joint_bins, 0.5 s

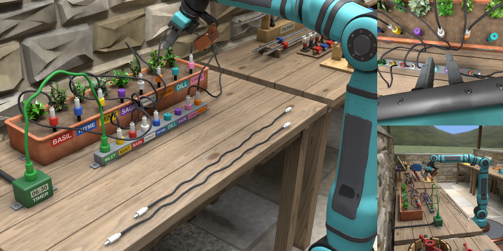R joints 7 -2 95 17 60 147, 733 -27 1074, 50 19 -85, 36 -93 0, 22. Camera -297 969 1527, 61 -65 -46, -72 -69 1

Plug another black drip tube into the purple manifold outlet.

152 136 96 112 207 67 52
